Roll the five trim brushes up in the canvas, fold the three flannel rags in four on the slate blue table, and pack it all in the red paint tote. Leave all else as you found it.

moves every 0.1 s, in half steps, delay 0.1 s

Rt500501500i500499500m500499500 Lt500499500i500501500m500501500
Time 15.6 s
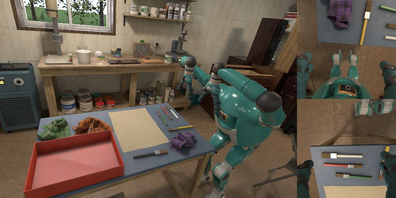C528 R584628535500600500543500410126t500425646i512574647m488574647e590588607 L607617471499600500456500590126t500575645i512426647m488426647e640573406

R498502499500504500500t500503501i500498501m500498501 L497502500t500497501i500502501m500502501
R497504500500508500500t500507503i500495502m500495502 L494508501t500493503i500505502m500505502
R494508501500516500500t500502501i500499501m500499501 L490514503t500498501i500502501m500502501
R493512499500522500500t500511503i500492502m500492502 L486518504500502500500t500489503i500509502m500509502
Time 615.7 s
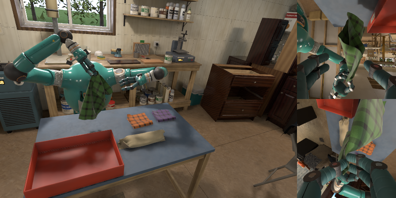C528 R435582465568571483458557571000t500494643i512507645m488508645e342583445 L472601478410534474527499404067t500543645i512458646m488458646e534601564

R496498505480508484500
R498498506481508485500
R499498504483506489500
R498500503488504493500
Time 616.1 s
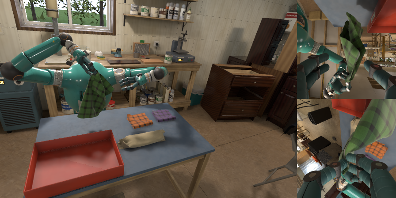C528 R435582466574560470468571563000t500494643i512507645m488508645e339583445 L472602478410534474527499404067t500543645i512458646m488458646e534601564

R499500502494502495500
hold
hold
hold
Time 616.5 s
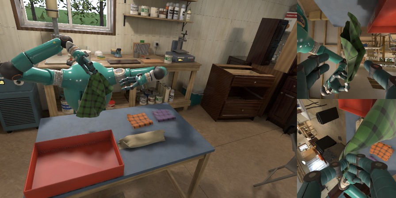C528 R434582466575556466471574560000t500494643i512507645m488508645e338583445 L472602478410534474527499404067t500543645i512458646m488458646e534601564

hold
hold
hold
hold
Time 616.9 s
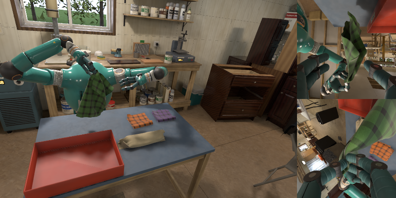C528 R434582466575557466471574560000t500494643i512507645m488508645e338583445 L472602478410534474527499404067t500543645i512458646m488458646e534601564

hold
hold
hold
hold
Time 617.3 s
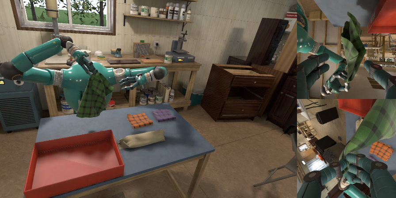C528 R434582466575557467471574561000t500494643i512507645m488508645e338583445 L472602478410534474527499404067t500543645i512458646m488458646e534601564

hold
hold
hold
hold
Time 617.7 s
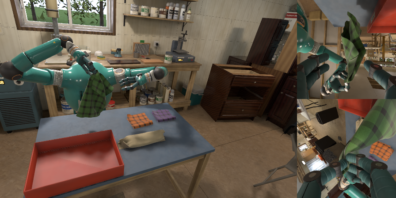C528 R434582466575557467471574561000t500494643i512507645m488508645e338583445 L472602478410534474527499404067t500543645i512458646m488458646e534601564

hold
hold
hold
hold
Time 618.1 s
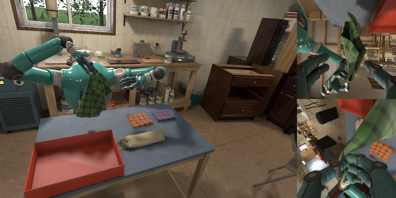C528 R434582466575557467471574561000t500494643i512507645m488508645e338583445 L472602478410534474527499404067t500543645i512458646m488458646e534601564

hold
hold
hold
R500500500505504504500
R499500502509510507500
